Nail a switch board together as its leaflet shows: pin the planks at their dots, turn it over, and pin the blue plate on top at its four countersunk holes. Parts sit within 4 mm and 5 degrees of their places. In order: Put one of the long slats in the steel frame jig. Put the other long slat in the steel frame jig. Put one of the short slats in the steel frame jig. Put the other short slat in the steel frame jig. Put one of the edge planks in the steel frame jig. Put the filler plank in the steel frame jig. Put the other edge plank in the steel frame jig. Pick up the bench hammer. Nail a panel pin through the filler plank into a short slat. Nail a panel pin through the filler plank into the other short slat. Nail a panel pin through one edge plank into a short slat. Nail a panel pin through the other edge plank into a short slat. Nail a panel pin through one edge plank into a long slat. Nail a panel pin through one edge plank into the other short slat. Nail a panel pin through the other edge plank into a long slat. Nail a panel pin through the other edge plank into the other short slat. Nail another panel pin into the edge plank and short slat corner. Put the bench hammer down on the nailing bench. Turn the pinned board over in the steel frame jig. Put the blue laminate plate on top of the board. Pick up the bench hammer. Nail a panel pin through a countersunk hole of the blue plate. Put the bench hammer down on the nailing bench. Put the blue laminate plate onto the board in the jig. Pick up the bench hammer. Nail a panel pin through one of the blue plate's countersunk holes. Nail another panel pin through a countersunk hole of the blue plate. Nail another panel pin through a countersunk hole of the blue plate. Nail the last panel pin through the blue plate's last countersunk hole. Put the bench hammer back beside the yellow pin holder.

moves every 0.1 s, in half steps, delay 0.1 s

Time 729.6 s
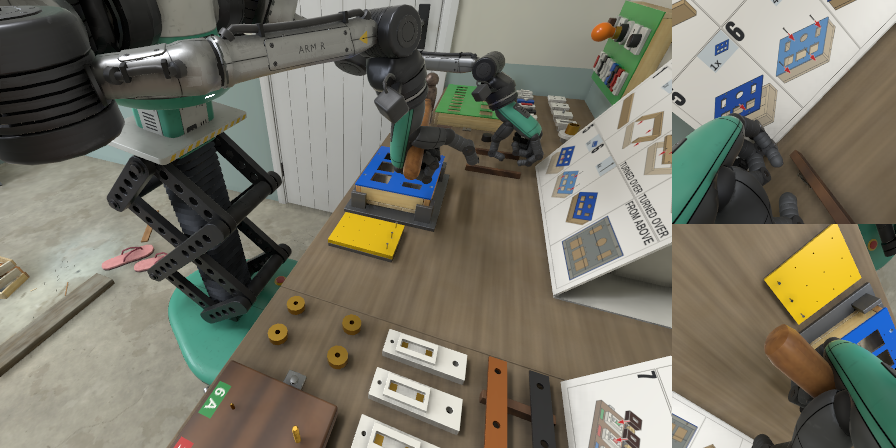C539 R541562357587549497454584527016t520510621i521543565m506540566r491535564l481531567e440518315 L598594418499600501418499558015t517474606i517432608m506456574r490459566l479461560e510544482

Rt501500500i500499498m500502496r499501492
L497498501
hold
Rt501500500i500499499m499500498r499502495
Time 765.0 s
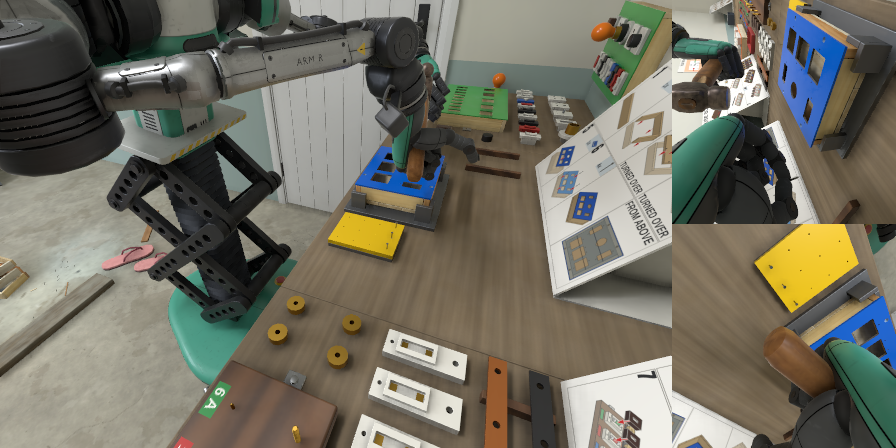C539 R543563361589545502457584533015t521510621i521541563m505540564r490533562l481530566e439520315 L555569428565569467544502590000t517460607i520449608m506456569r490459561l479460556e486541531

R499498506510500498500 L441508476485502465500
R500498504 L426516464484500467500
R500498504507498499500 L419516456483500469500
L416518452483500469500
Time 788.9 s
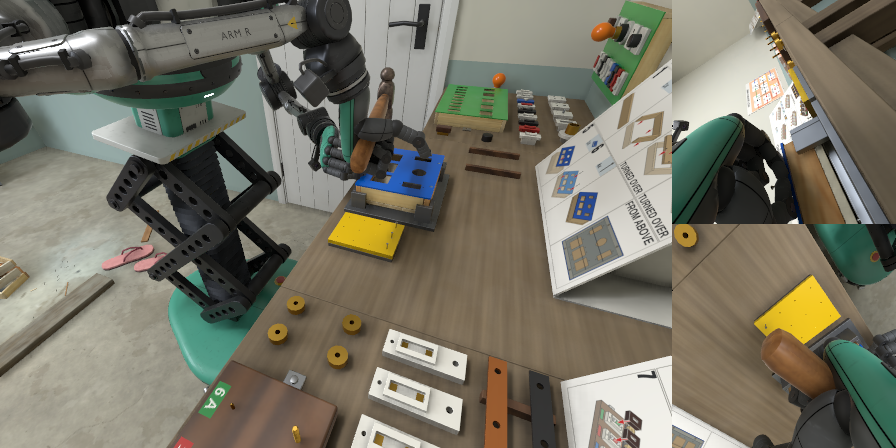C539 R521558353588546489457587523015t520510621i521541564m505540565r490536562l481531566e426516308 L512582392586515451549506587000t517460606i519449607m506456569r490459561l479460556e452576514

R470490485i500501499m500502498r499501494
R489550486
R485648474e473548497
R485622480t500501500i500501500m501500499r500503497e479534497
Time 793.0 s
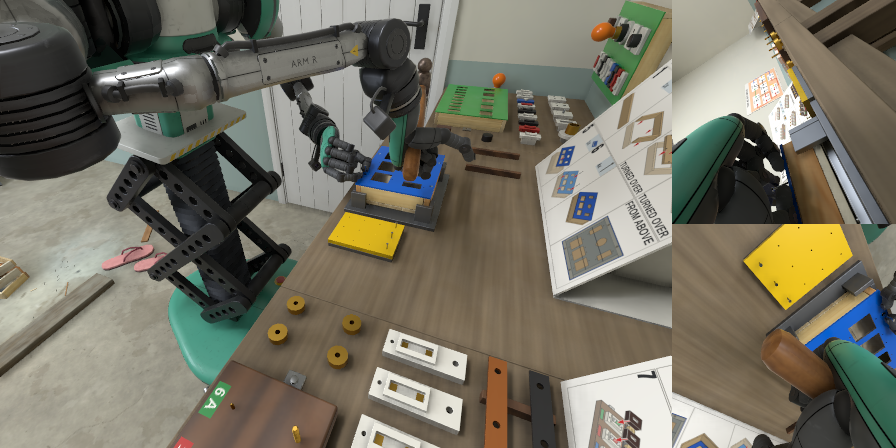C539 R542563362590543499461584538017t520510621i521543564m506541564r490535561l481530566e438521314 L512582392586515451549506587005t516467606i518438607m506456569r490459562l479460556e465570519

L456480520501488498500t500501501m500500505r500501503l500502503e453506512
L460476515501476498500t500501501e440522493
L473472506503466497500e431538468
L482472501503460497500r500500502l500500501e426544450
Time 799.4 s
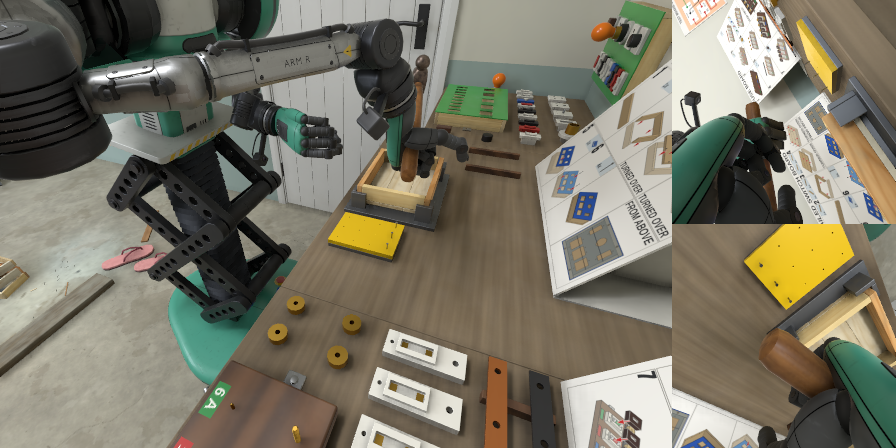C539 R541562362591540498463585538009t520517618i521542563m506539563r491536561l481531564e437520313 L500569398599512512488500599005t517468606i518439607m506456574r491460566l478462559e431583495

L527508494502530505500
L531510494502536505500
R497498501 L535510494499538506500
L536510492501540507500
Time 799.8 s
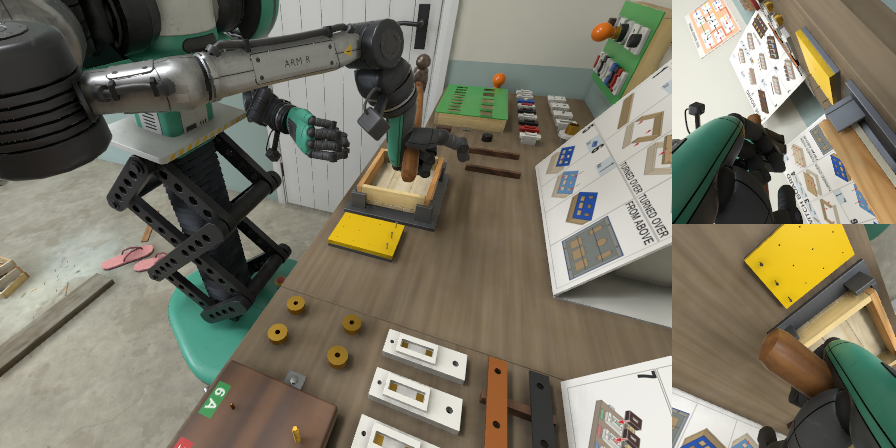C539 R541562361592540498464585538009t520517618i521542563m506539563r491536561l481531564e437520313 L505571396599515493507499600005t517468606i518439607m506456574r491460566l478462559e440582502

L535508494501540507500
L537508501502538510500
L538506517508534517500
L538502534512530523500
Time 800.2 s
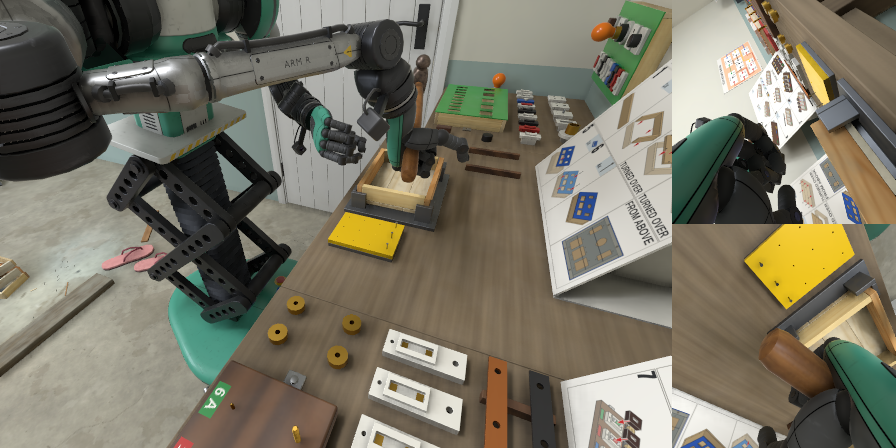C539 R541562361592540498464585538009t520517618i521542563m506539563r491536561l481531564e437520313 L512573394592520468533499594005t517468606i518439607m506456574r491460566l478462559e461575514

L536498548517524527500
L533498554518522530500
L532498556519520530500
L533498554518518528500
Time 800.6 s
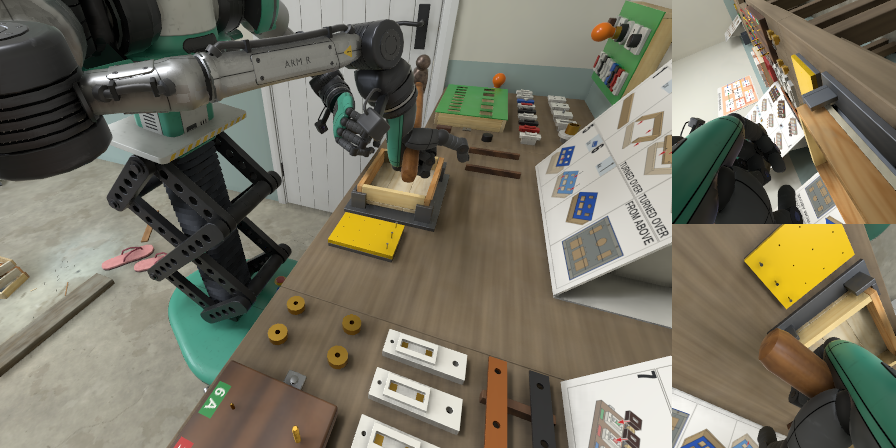C539 R541562361592540498464585538009t520517618i521542563m506539563r491536561l481531564e437520313 L519574402580539455550497586005t517468606i518439607m506456574r491460566l478462559e482552527

L532498551517516527500
L530498546516514524500
L528498545516514524500
L526500546518516528500
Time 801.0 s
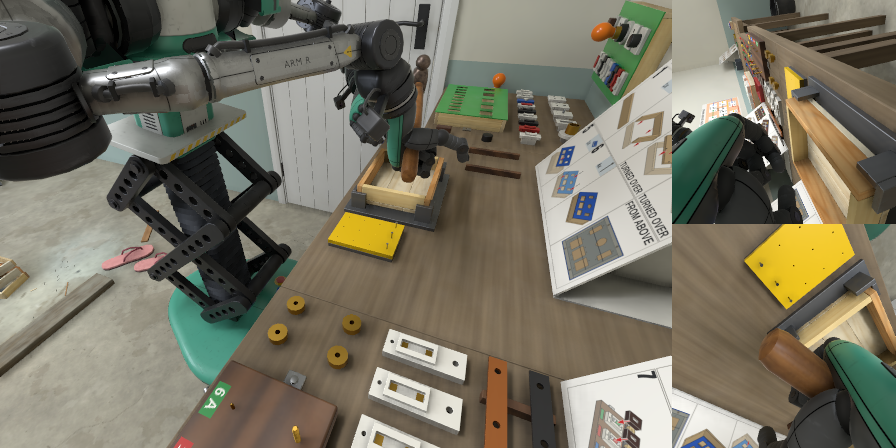C539 R541562361592540498464585538009t520517618i521542563m506539563r491536561l481531564e437520313 L525574412567557452560497580005t517468606i518439607m506456574r491460566l478462559e488530534

L521498546519518530500
L512496542522514529500
L503496538527510529500
L497498536528508530500
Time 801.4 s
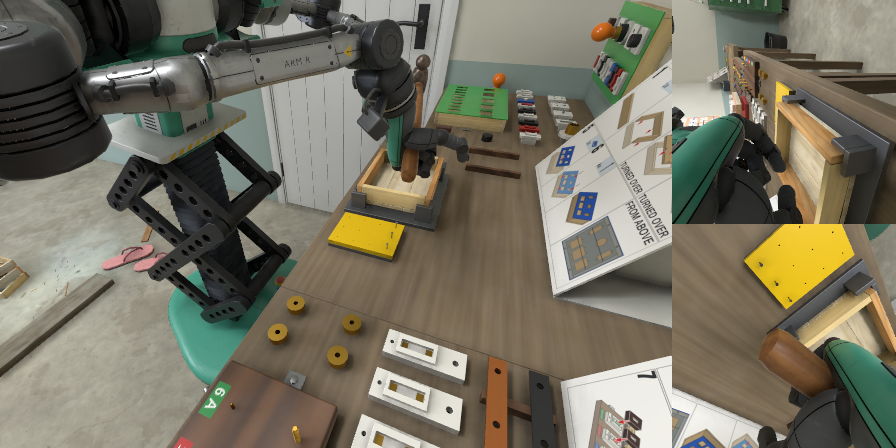C539 R541562361592540498464585538009t520517618i521542563m506539563r491536561l481531564e437520313 L529574421549574455568499573005t517468606i518439607m506456574r491460566l478462559e489526534

L494500534528508530500
L493502536529506528500
L494500539529506528500
L490500552531504529500
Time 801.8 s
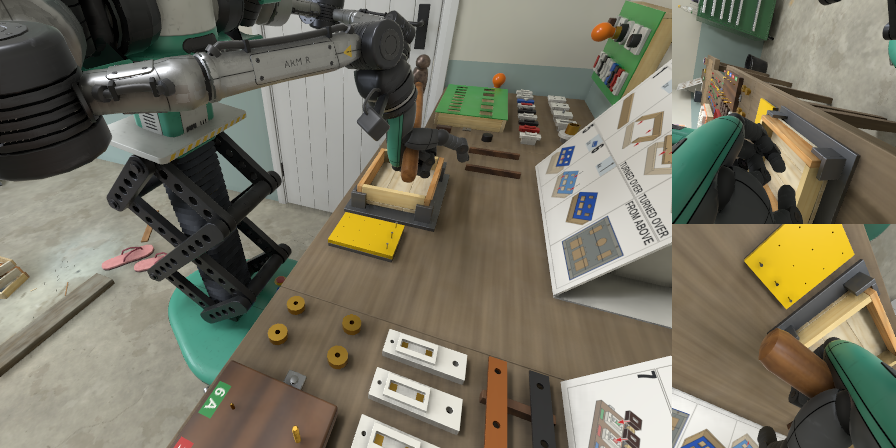C539 R541562361592540498464585538009t520517618i521542563m506539563r491536561l481531564e437520313 L528575429531590468572499569005t517468606i518439607m506456574r491460566l478462559e492527531

L484500567529504528500
L478502580525502522500
L476502581521500518500
L477500568516500514500
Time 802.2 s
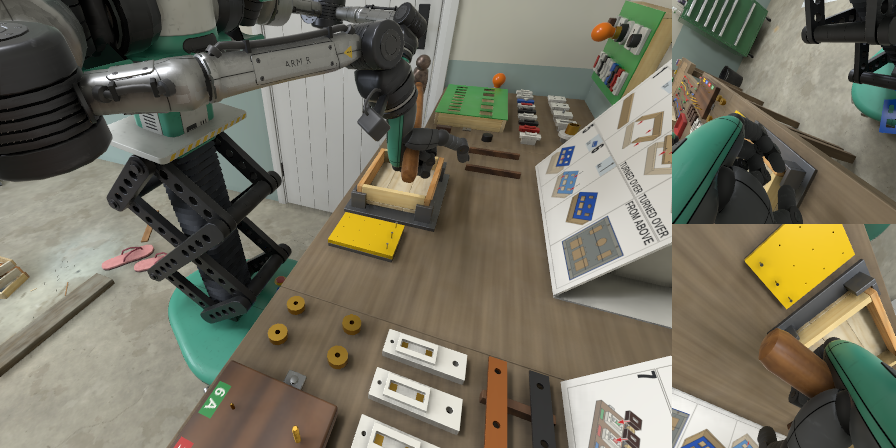C539 R541562361592540498464585538009t520517618i521542563m506539563r491536561l481531564e437520313 L525575442513598485574500567005t517468606i518439607m506456574r491460566l478462559e492525532

L484500547511500509500
L491500525507500505500
hold
hold
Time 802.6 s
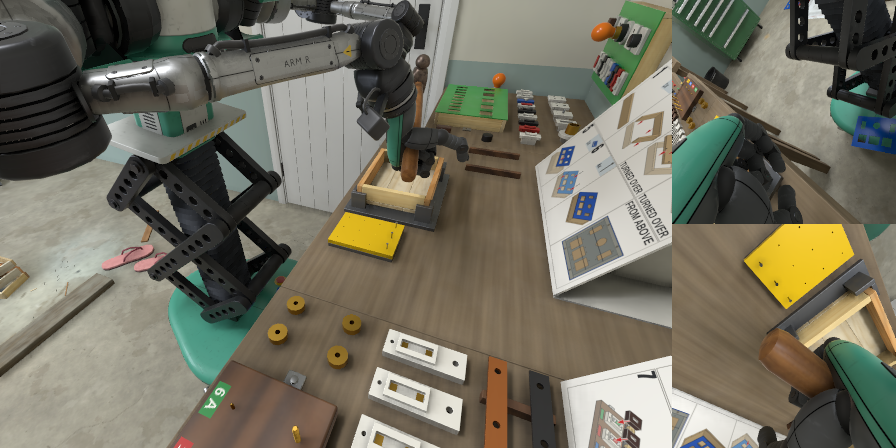C539 R541562361592540498464585538009t520517618i521542563m506539563r491536561l481531564e437520313 L521575453507600493574500567005t517468606i518439607m506456574r491460566l478462559e488522535

hold
hold
R486500503511506505500 L492502527501496503500
R473502501519512511500 L484506556503490503500
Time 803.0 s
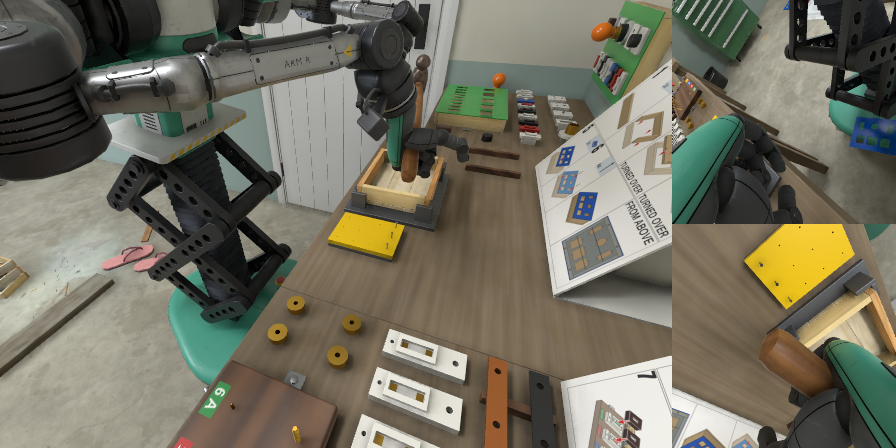C539 R541562361591540498464585538009t520517618i521542563m506539563r491536561l481531564e437520313 L521575454506600494574500567005t517468606i518439607m506456574r491460566l478462559e488522535

R460506502527518514500 L476508585503484503500
R455506504530520517500 L469510600505480504500
R451508503531522518500 L467512610504478506500e417436540
R452508501531522518500 L469514611504480506500
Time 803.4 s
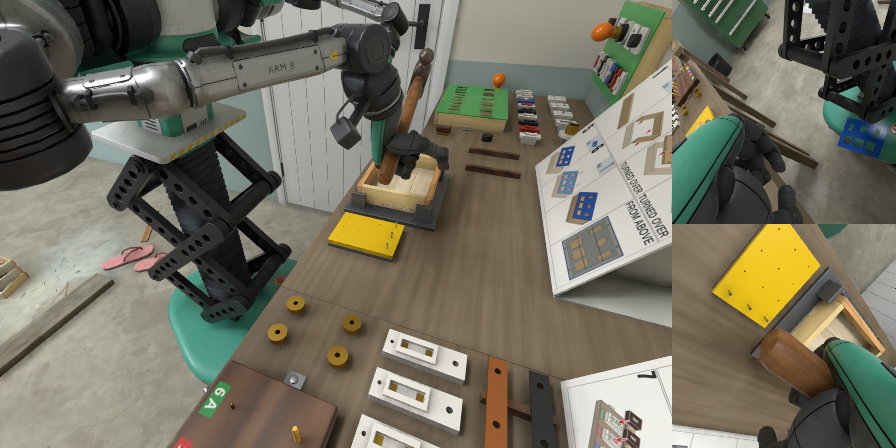C539 R533564362586550493462574555009t520517618i521542563m506539563r491536561l481531564e433522311 L516577471504600497566500575005t517468606i518439607m506456574r491460566l478462559e477513543

R450512500531524518500 L470524605504482506500
R452508501531524518500 L466540597504484506500
R452508501531522518500 L465566576503488503500
R451508503531522518500 L464586556
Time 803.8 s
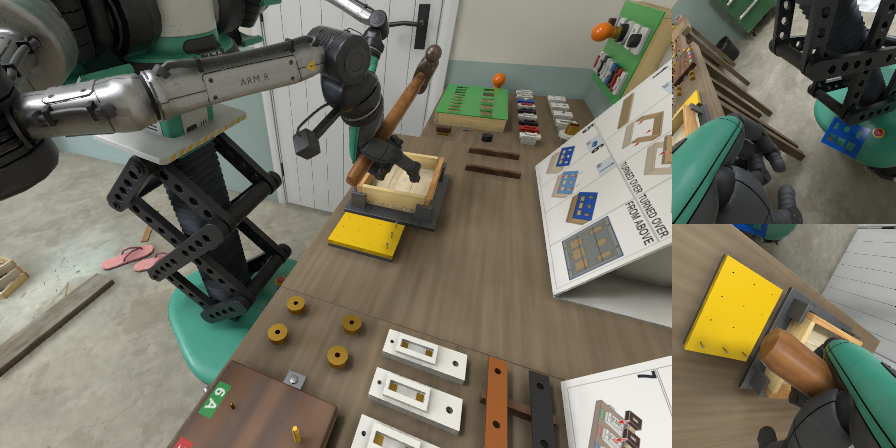C539 R523567361578562490464557574009t520517618i521542563m506539563r491536561l481531564e427523309 L510584492500600499556500583005t517468606i518439607m506456574r491460566l478462559e462502548

R454508502530522515500e462496488 L463600540502498501500
R454510502530524515500e459498489 L466604533
R452510499530522515500 L469606526
R450510500530522517500 L470608518501502498500
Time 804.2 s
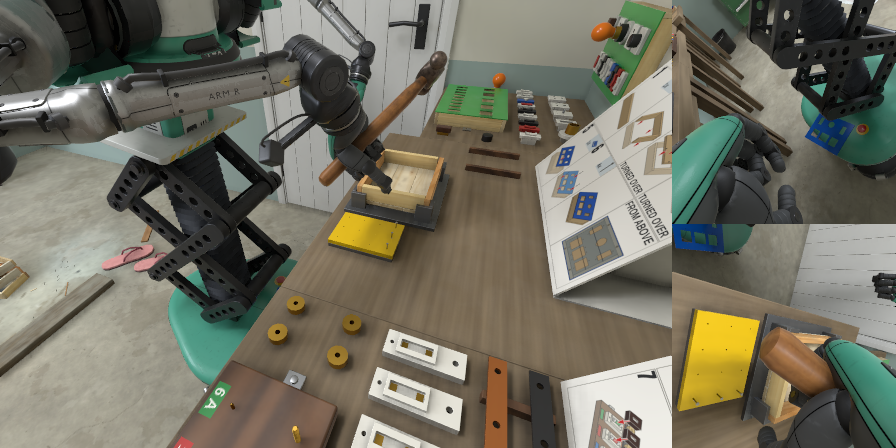C539 R514570362568573490472538588009t520517618i521542563m506539563r491536561l481531564e419523306 L503604500500600500554500584005t517468606i518439607m506456574r491460566l478462559e462502548

R452508499530522515500 L474610504501504498500
R452508499530524515500 L479610493500506500500
R452510499529524515500 L484610486500508500500
R452510501529522515500 L485610485501508498500
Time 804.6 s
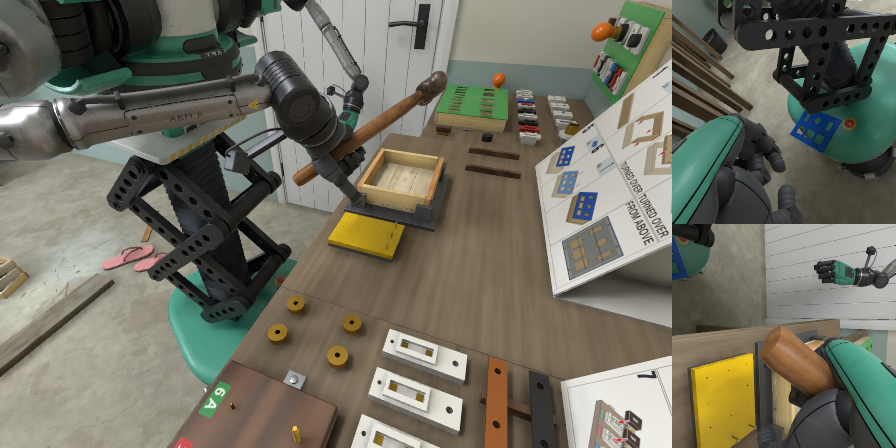C539 R503573362557582495484517597009t520517618i521542563m506539563r491535561l481531564e410524304 L498627501499600500557501582005t517468606i518439607m506456574r491460566l478462559e471512546

R452510501529522515500i500500501m500501501r499503497 L485604485501506498500
R452508499529522515500t497501500i499501501m500502501 L487592485501506498500
R452510499529522515500t495501500i499501502r498503497 L490572489
R452510499527522514500t495501500i499501501m499503500 L493550490501504498500
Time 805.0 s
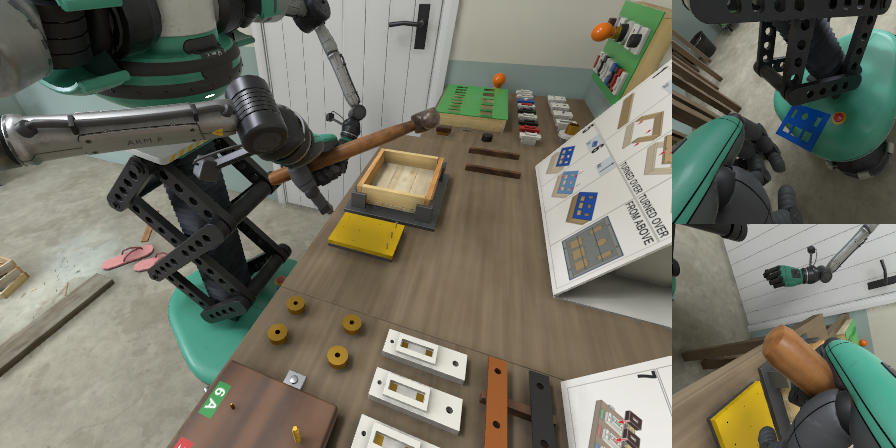C539 R494576362546589503499497600009t519517618i521542564m506540565r491535563l481531565e400524304 L495647498500600500561500579005t517468606i518439607m506456574r491460566l478462559e479526541

R452510499527524514500m499502498r497501494 L495526496
R451510498527524514500t497501500i500500499m499502497r497501492
R451510498527522514500t499501500m500500496 L499500502
R451512496525522513500
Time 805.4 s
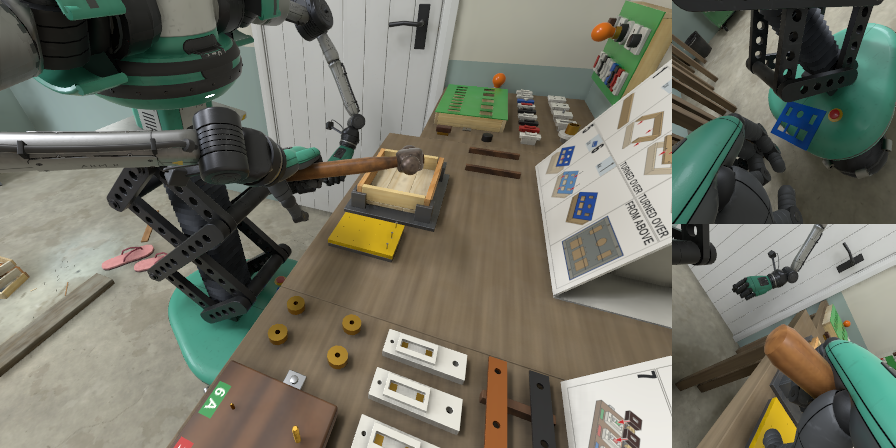C539 R483579362536592514517479596009t514517618i520543564m505541565r489534563l480530565e390522304 L494652497500600500562499579005t517468606i518439607m506456574r491460566l478462559e481531538

R453512497525522513500i501499499m501499499r501503496
R452514499525522513500m501499499r502503496
R452528499523522512500i501499499m501499498r503503496
R457546499521520511500i501499498m501500496r501502494
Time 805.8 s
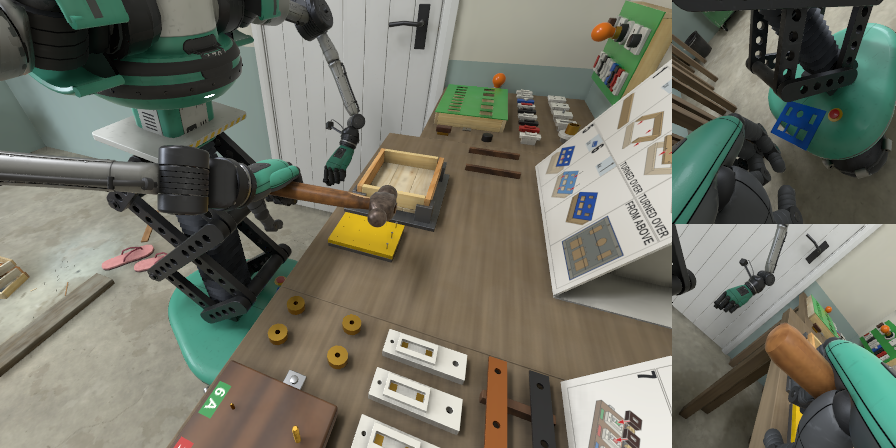C539 R474583362528592526535465587008t514518618i521542564m506540565r492534564l481530565e381519306 L494652497500600500562499579005t517468606i518439607m506456574r491460566l478462559e481531538

R470574498515514506500m500501495r500501493
R485594500503506499500i500500499m499502495r497500492
R495598502i498501500r496500491
R499584502
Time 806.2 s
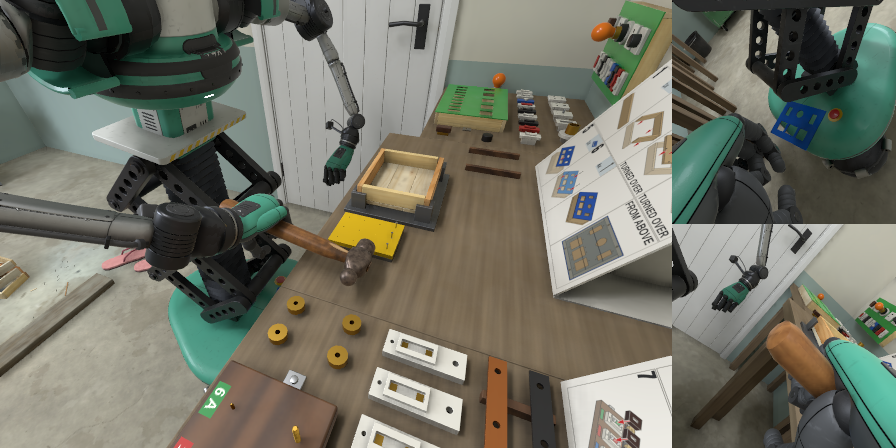C539 R468599362525591533544459580008t514518618i521541563m506539565r491533563l481530565e380521306 L494652497500600500562499579005t517468606i518439607m506456574r491460566l478462559e481531538

R498562499493500495500i500501500m500501499r499503497
R498542499i501500500m500501500r500504499l501501499
R498522499m500502500r501504500l501501499
R500508500496500498500i501500500r501504498l501501498
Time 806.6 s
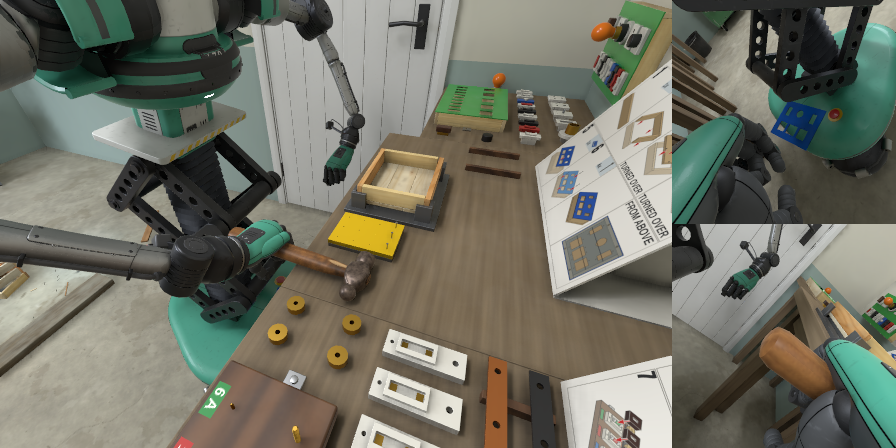C539 R469611362526591531543460581009t514517618i521542564m505540564r490535562l480530563e384527306 L494652497500600500562499579005t517468606i518439607m506456574r491460566l478462559e481531538

Rr501503497
Ri500500499m501500499r501502495
Ri499500498m501499498r500501493l501501499
Rt514488502i500498503m500500507r500500508l501502508
Rt511481504i501499505m500501508r499500508
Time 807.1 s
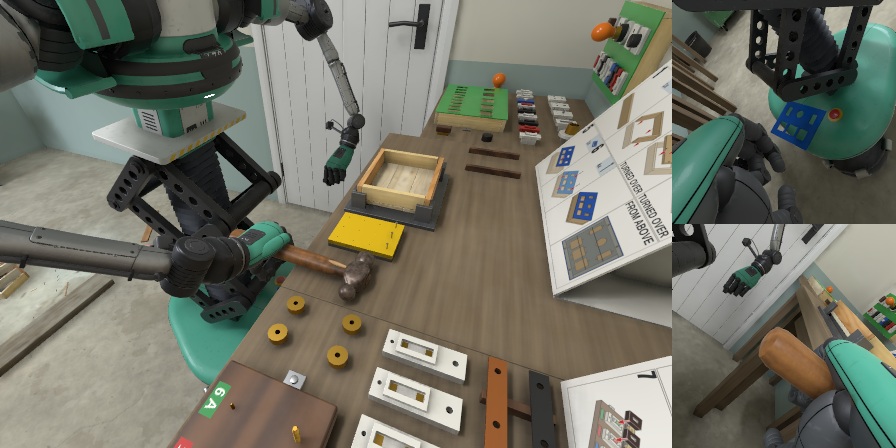C539 R469612362527592530543461581008t514518618i521542564m506541564r492536562l481531562e384528306 L494652497500600500562499579005t517468606i518439607m506456574r491460566l478462559e481531538

Rt506481504i501500507m500501509r499501508l501503508
Rt503482501i500499506m500502509r499502509l500504508
Rt501489501i500498503m500500507r499502508l500503508
Rt501498501i499497502m500499505r500500506
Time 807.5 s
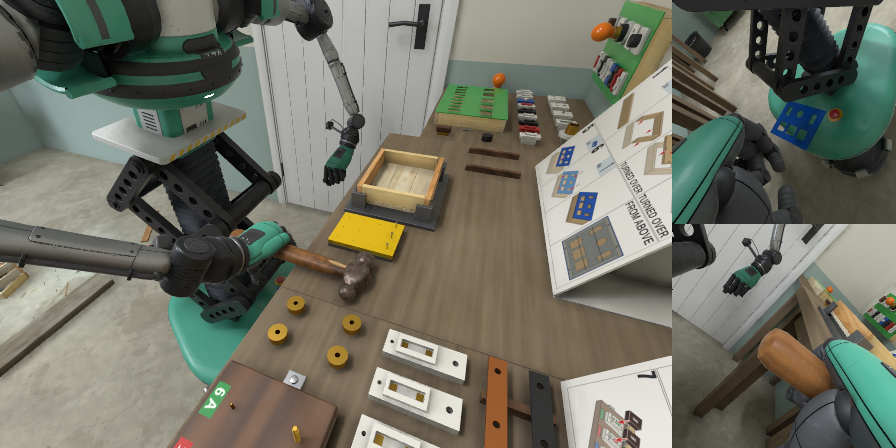C539 R469611362527592530543461581030t524496622i522541571m506542575r491537572l481534572e384528306 L494652497500600500562499579005t517468606i518439607m506456574r491460566l478462559e481531538

Rt498509502i499497502m500498504r500499504l501500504
Rt494509501i499497502m500498503r500498504l501499503
Rt491504500i500498503m500498504r500498504l501500503
Rt492500499i500498503m500498504r500498504l501500503
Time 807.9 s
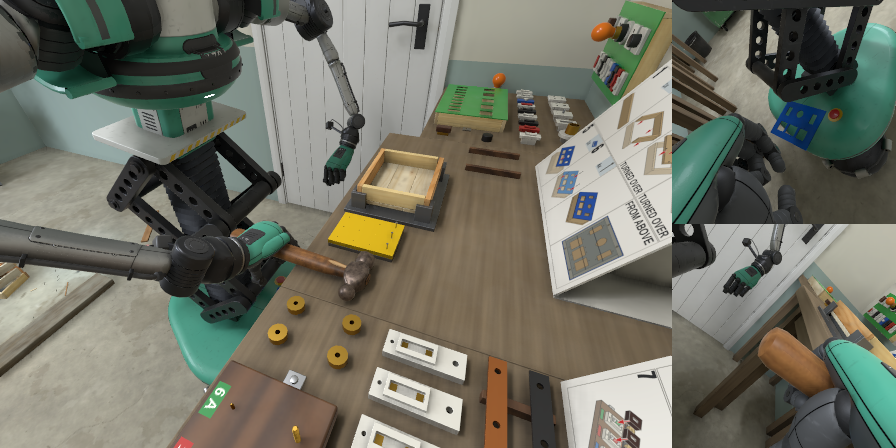C539 R469612362527592530543461581026t523497623i521537574m506540582r490537580l480535580e384528306 L494652497500600500562499579005t517468606i518439607m506456574r491460566l478462559e481531538

Ri500498504m500499505r500499504l501500504
Rt498502500i500498504m500499505r500499504
Ri500499504m500499505r500499504l501501504
R500504500501500503500t500503502i500504520m499510522r498514523l497516518
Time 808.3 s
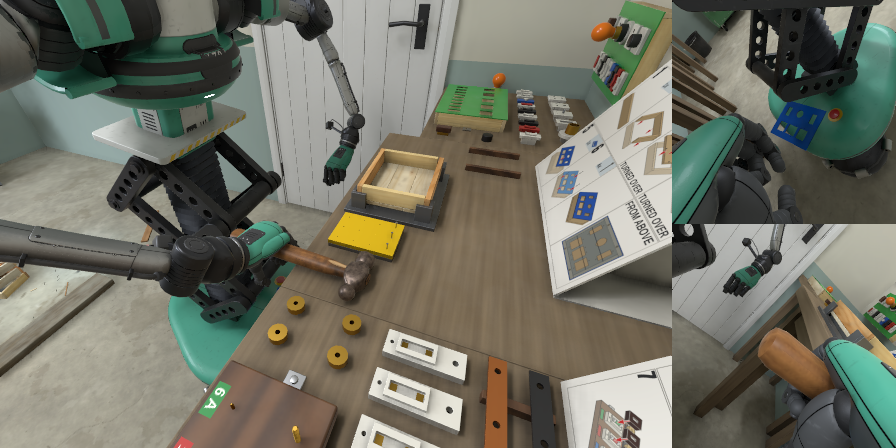C539 R469611362527592530543461581022t515499623i521534579m506538588r490535586l480535585e384528306 L494652497500600500562499579005t517468606i518439607m506456574r491460566l478462559e481531538

Rt500508502i500531543m498530536r497538535l492540524
Rt500513502i500536540m498528530r497530529l493532518
Rt501514501i500527522m499517514r499516512l496515506
R500502500i500507504m500502502r500499502
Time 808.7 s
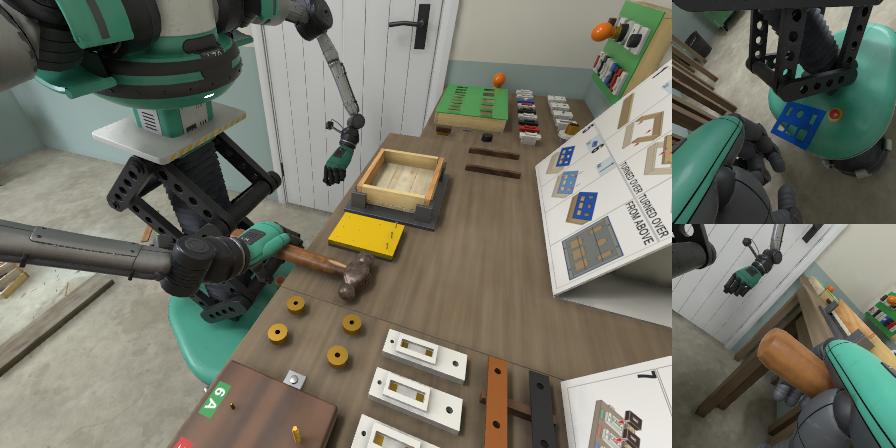C539 R469612362526592530543461581041t515508625i521564623m504564624r487567621l472569609e385528306 L494652497500600500562499579005t517468606i518439607m506456574r491460566l478462559e481531538

Rt501504499i500514501m500515501r500512500l501511500
Rm500515500r500515500l501513500
Rl501512500
R498500499t499499499l500506500
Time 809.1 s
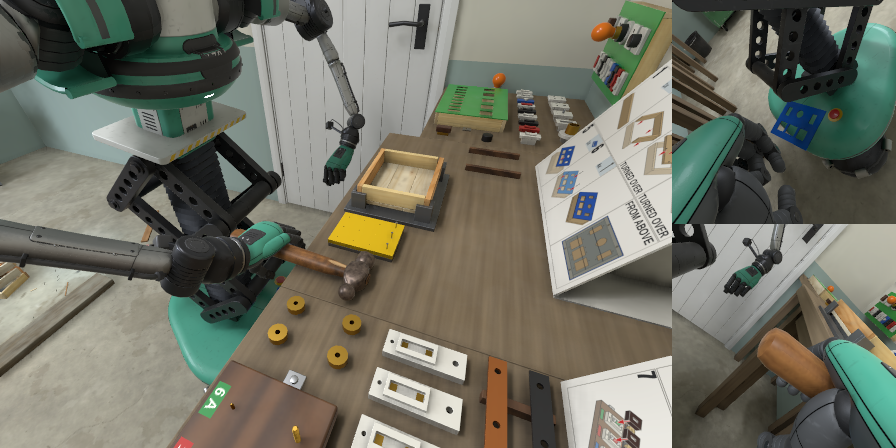C539 R469612362526592530543461582049t516515624i521579626m504578625r487578621l473579609e384528306 L494652497500600500562499579005t517468606i518439607m506456574r491460566l478462559e481531538

R491484490499494506500
R485466480497488512500
R481450474490484518500
R480444476483486519500t500499501
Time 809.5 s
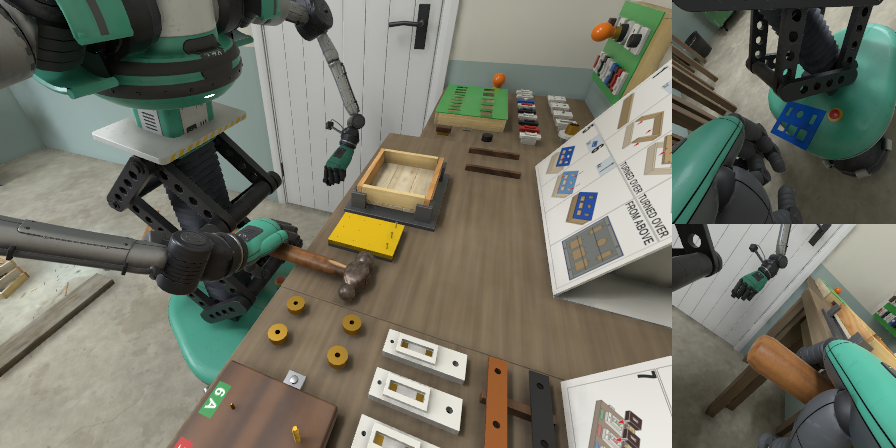C539 R466607359519594529541465584051t515514624i521580626m504580625r487580621l473583610e383526306 L494652497500600500562499579005t517468606i518439607m506456574r491460566l478462559e481531538

R485444480474492519500
R492448483470496518500
R497456488470500513500
R499466493476500509500
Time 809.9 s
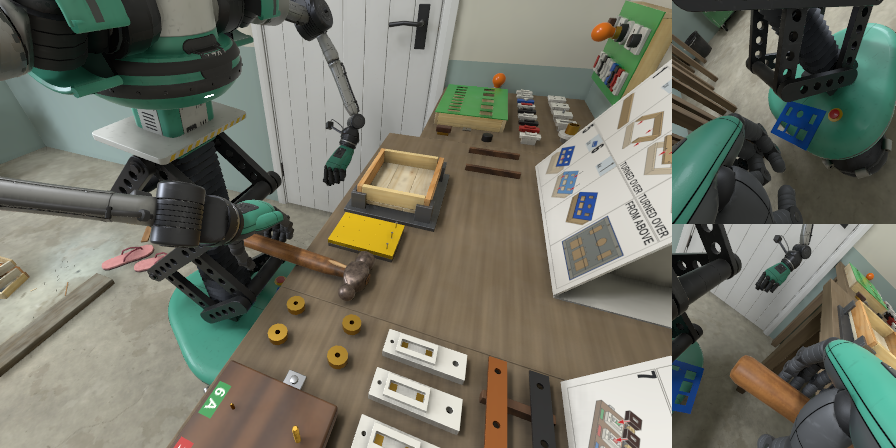C539 R463597355506599513539486591052t515513625i521580626m504580625r487580621l473583610e380520306 L494652497500600500562499579005t517468606i518439607m506456574r491460566l478462559e481531538

R499480497487500505500
hold
hold
hold
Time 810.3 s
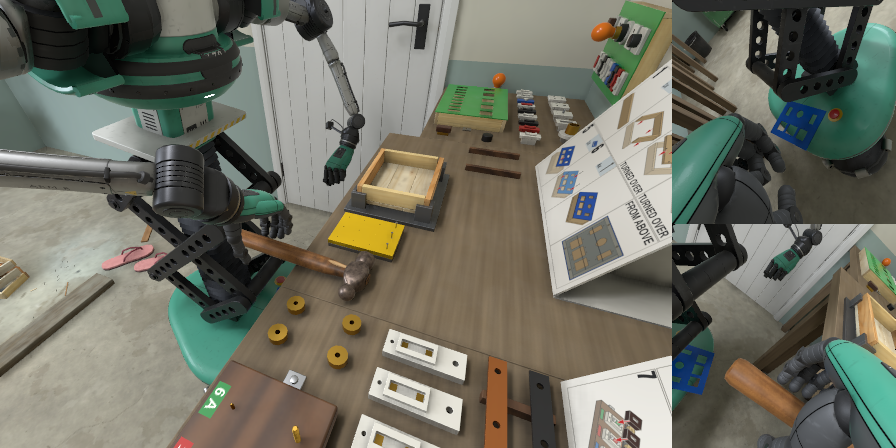C539 R463593354503600505540495592052t515513625i521580626m504580625r487580621l473583610e379518306 L494652497500600500562499579005t517468606i518439607m506456574r491460566l478462559e481531538

hold
R504500506499506502500
R507500510499510502500
R508500508500508500500
hold
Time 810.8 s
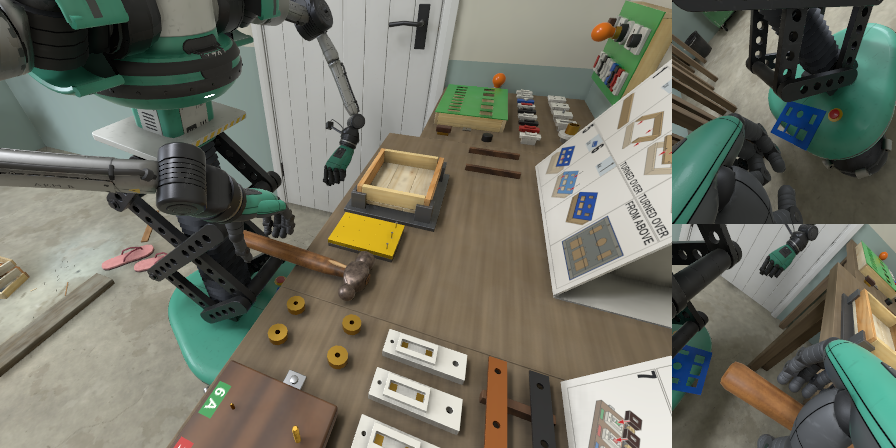C539 R463594355502600504544495590052t515513625i521580626m504580625r487580621l473583610e380518306 L494652497500600500562499579005t517468606i518439607m506456574r491460566l478462559e481531538

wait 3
Rt500503500i500497500m500498500r500497500l500499500
Rt500508500i500491500m500492500r500492500l500493500
Rt500512500i500488500m500488500r500488500l500489500
Rt500512500i500487500m500488500r500488500l500490500
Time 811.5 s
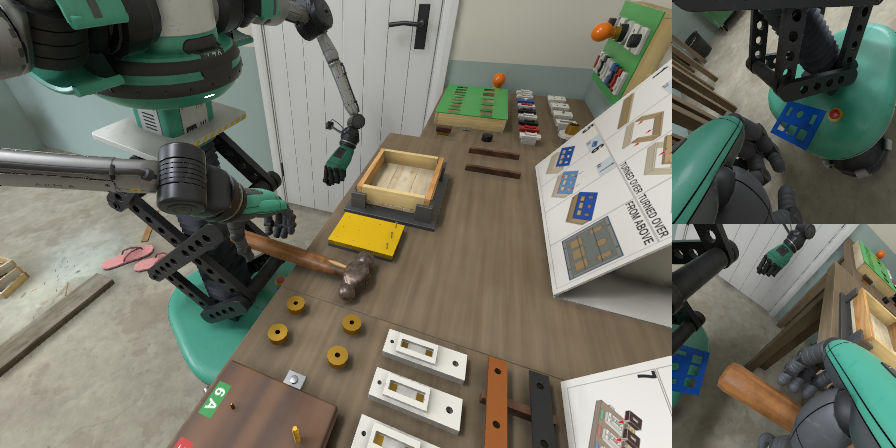C539 R464594355503600504544495589046t515516625i521577626m504577625r487577621l472580610e380519306 L494652497500600500562499579005t517468606i518439607m506456574r491460566l478462559e481531538

Rt500511500i500494500m500490500r500490500l500490500
Rt500504500i500499500m500495500r500495500l500496500
Rt500501499i500497499m501500500r500495500l500494500
Rt501507498i500494499m500499499r500499500l500495500
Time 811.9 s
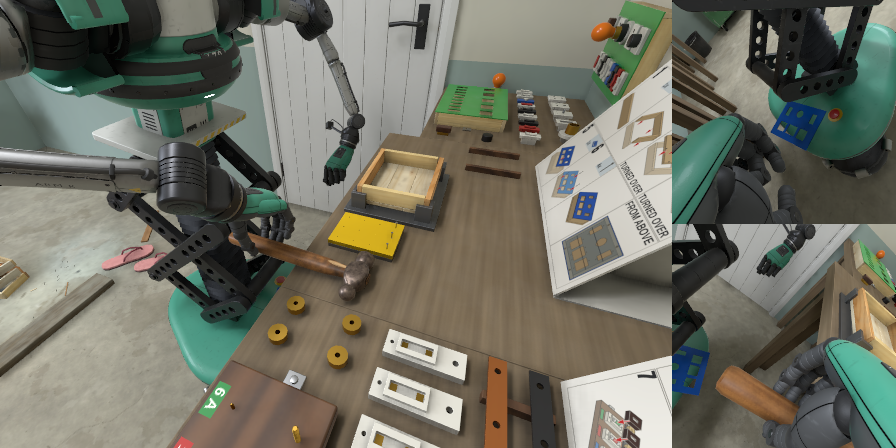C539 R464594355503600504544495590025t515526625i521567626m504566626r487565622l472568610e380519306 L494652497500600500562499579005t517468606i518439607m506456574r491460566l478462559e481531538

Rt501513496i500492498m500497498r500498499
Rt501515496i500493498r500498499
Rt501515496i500492498m500496499l500499500
Rl500499500
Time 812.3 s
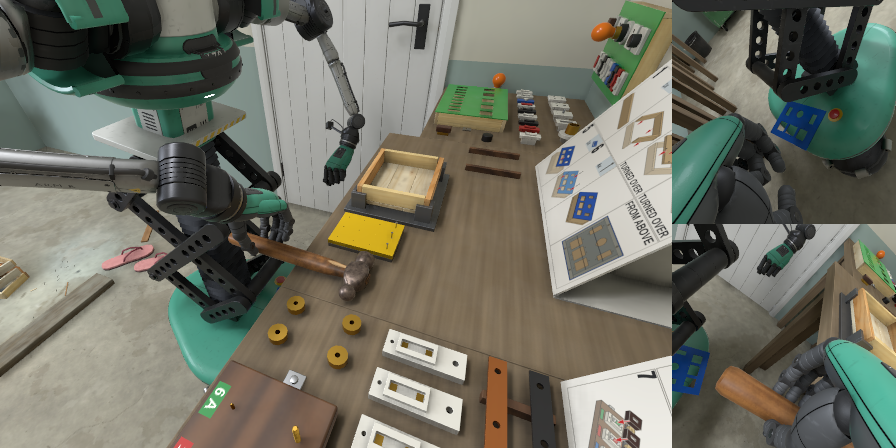C539 R464594355503600504544495590023t515527624i521565625m504565625r487565622l472562610e380519306 L494652497500600500562499579005t517468606i518439607m506456574r491460566l478462559e481531538

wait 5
R498502499
hold
hold
R518498493
R542496483
R567496471500500500500e552520490
R579498465500498500500e563520490
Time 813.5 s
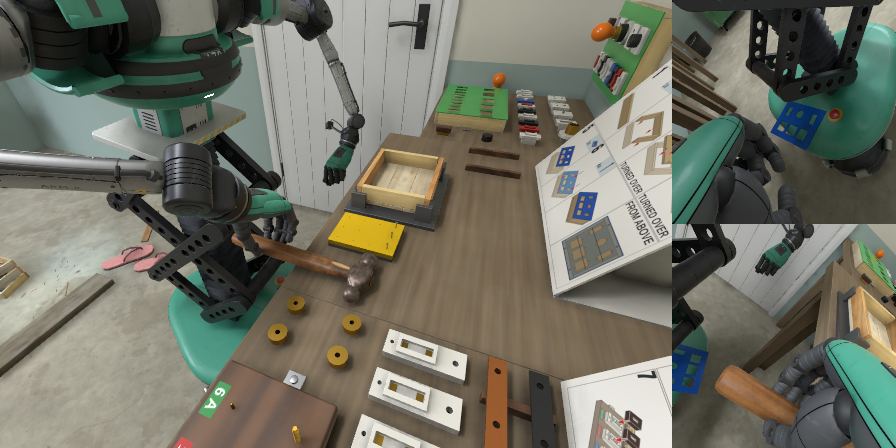C539 R467593354502600505544495590023t516527624i521565626m504565625r487564622l472562610e383520305 L494652497501600500562499579005t517468606i518439607m506456574r491460566l478462559e481531538

R583500460e570520494
R582500462500498500500e573522497
R583502460
R582502462498498499500t498514496i499491497
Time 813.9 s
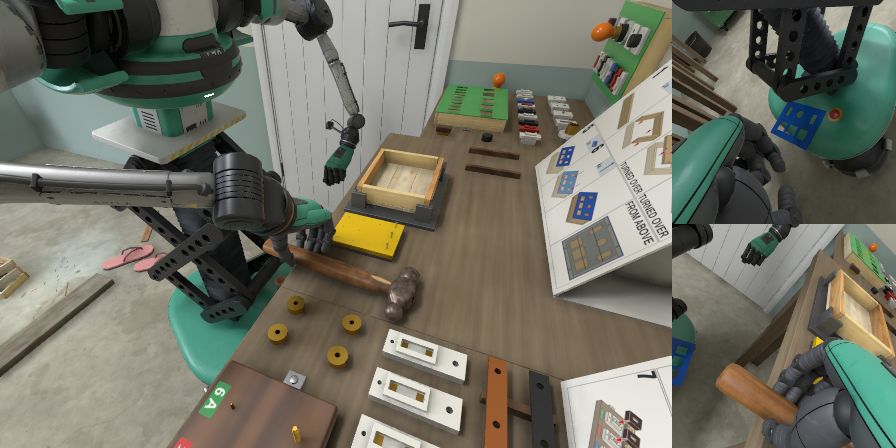C539 R483593346502600505543494590023t517527624i521565626m504565625r487564621l472562610e396524304 L494652497500600500562499579005t517468606i518439607m506456574r491460566l478462559e481531538

R580504461498498499500
R574506465498498499500
R561508470498498499500
R545508478
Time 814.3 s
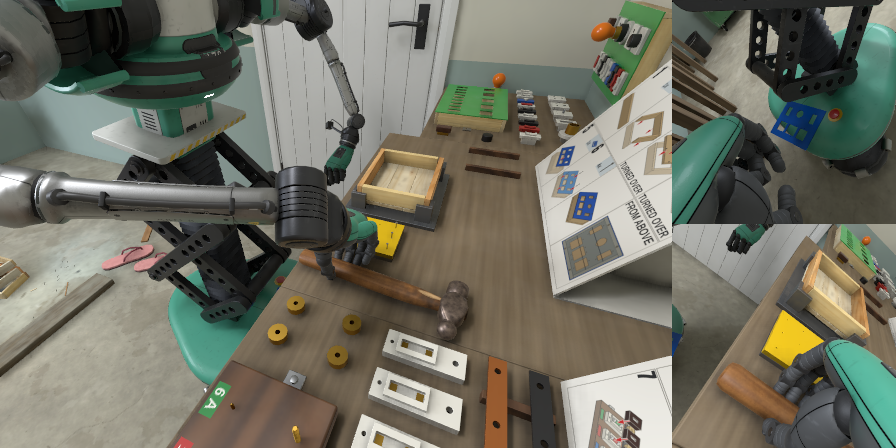C539 R498592339502600505542494591023t517527624i521565625m504565625r487564621l472562610e410528305 L494652497500600500562499579005t517468606i518439607m506456574r491460566l478462559e481531538

R523510488
Rt497513497m501497499
R502508496500500500500
hold
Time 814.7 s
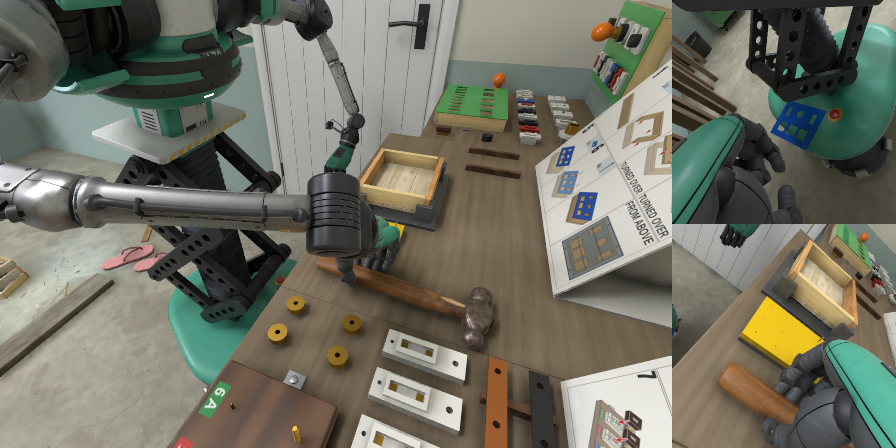C539 R504593336502600505541495591023t517527624i521565625m504565625r487563621l472562610e415530307 L494652497501600500562499579005t517468606i518439607m506456574r491460566l478462559e481531538

hold
Rt498507499i500495499m500499500
Rt500501500i500500501m499500500r500501500
Rt500499500i500501500m500501500l500501500
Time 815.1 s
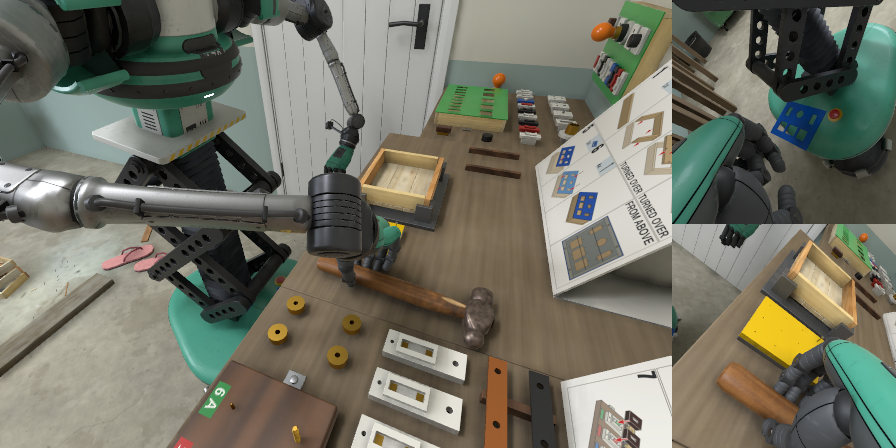C539 R504592336502600505541494591024t516527624i521566625m504565625r487563621l472562610e416530307 L494652497501600500562499579005t517468606i518439607m506456574r491460566l478462559e481531538

Rt500499500i500501500m500502500r500502500l500502500
Rt500498500i500501499m500502500r500502500l500503500
Rt500498500i500503500m500503500r500503500l500504500
Rt499491500i500509500m500508500r500511500l500512500
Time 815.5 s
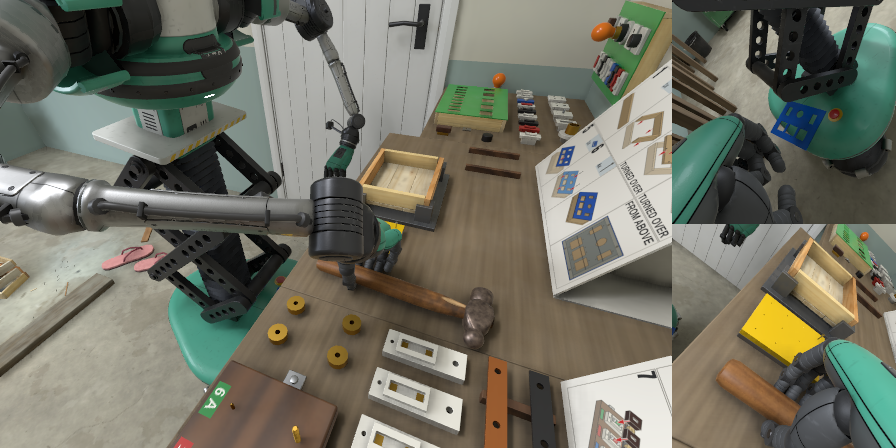C539 R505593336502600505541495591028t517525624i521568625m504568625r487566621l472564610e416530307 L494652497500600500562499579005t517468606i518439607m506456574r491460566l478462559e481531538

Rt499488500i500509500m500509500r500511500l499515500
Rt498488499l501512499
Rt498491499
hold
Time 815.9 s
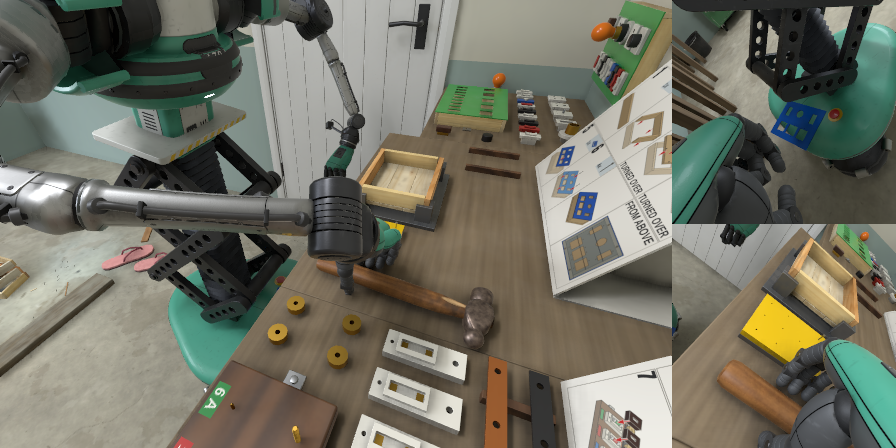C539 R504593336502600505541495591048t515514624i521577625m504577625r487577621l472579609e416530307 L494652497500600500562499579005t517468606i518439607m506456574r491460566l478462559e481531538

hold
Rt499500501
Rt500501501
Rt500502501
Rt500503500
R500490500t500503500
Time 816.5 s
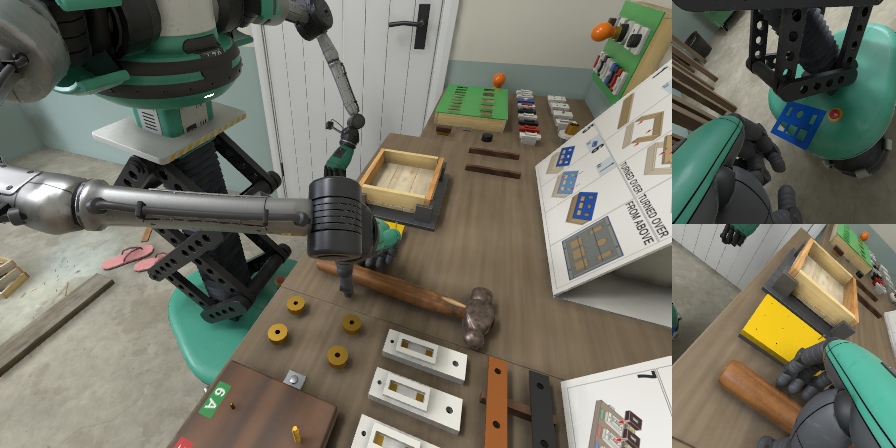C539 R504593336502600505541495591050t514512624i521577625m504577625r487577621l473580609e416530307 L494652497500600500562499579005t517468606i518439607m506456574r491460566l478462559e481531538

R500468500t500504500
R500438500e494474493
R500416500e492466492
R500408500
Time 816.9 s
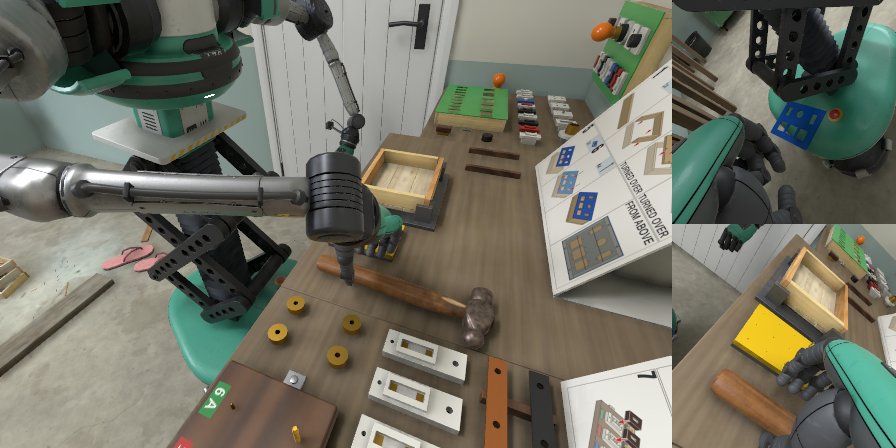C539 R504585336502600505541495591047t515515624i521577625m504577625r487577621l473580609e415528306 L494652497500600500562499579005t517468606i518439607m506456574r491460566l478462559e481531538

R499414502
R500428500
R502446501
R500466500
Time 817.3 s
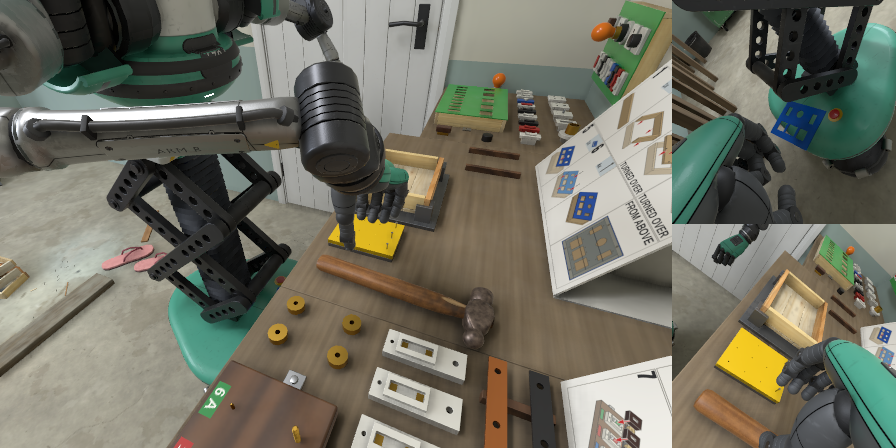C539 R504569336502600505541495591046t515516624i521577625m504577625r487577621l473580609e414522305 L494652497500600500562499579005t517468606i518439607m506456574r491460566l478462559e481531538

hold
hold
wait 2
R502498501 L500502500
Re501500498 L500506500e500508500
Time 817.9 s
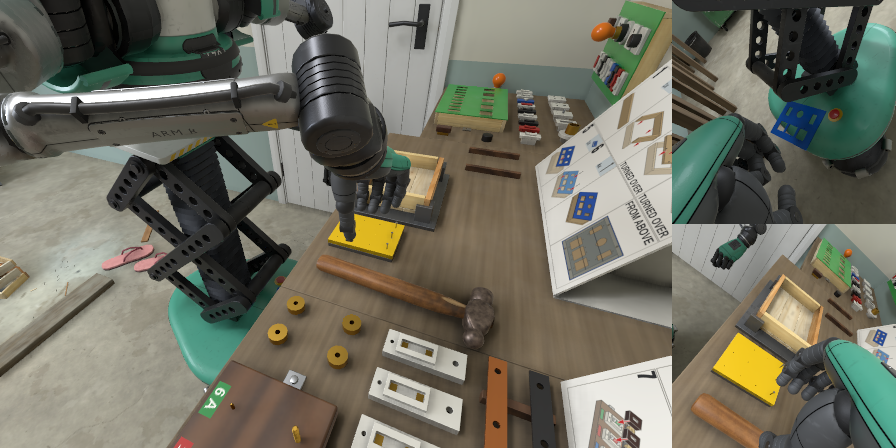C539 R504566336502600505541494591046t515516624i521577625m504577625r487577621l473580609e414521305 L494652497500600500562499579005t517468606i518439607m506456574r491460566l478462559e481531538

Re500504496 L498512499e499514502
R498498499 L497516501e498518504
Re500518496 L500518500e499522502
Re500520496 L500522500499500502500e499526502
